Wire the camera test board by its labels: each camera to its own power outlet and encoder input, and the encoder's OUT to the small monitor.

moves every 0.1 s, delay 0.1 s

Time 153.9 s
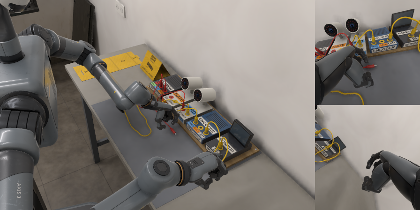C541 R548674378559581502568450554013t517526608i526566609m506544575r487540567e438638304 L517717473520591465427490432019t517478607i526429609m506456575r487460567e422667535

L495486497496503507500t500514514i501488514
L496490498497503505500
L497495499i500498503
L499497500
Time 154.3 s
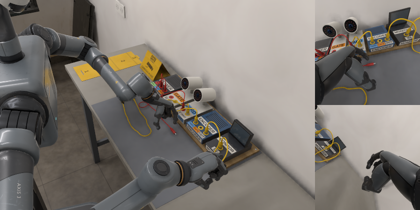C541 R548674378559581502568450554013t517526608i526566609m506544575r487540567e438638304 L514712472510591459426479436047t517497622i527411624m506456575r487460567e424663537

L499499500500500501500
hold
hold
hold
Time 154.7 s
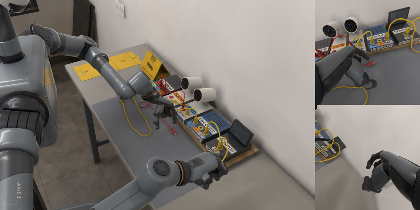C541 R548674378559581502568450554013t517526608i526566609m506544575r487540567e438638304 L514711472508591459426478436048t517497623i528410625m506456575r487460567e424662538

L502504501
L503510502
L503514503
L503516503500501500500
L502515502
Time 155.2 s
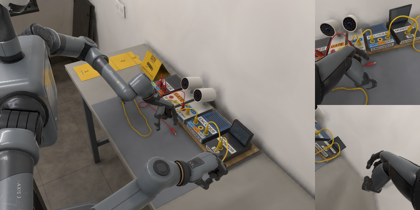C541 R548674378559581502568450554013t517526608i526566609m506544575r487540567e438638304 L515714473508591459426478436048t517497623i528410625m506456575r487460567e424663537

L500513501
L499509500
L497506499
L494503497
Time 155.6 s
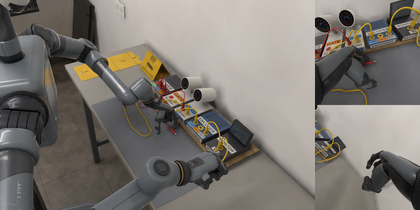C541 R548674378559581502568450554013t517526608i526566609m506544575r487540567e438638304 L515720473508591459425478437048t517497623i528410625m506456575r487460567e423665536

L491501496
L489499496e497498503
L490496496
L495493498
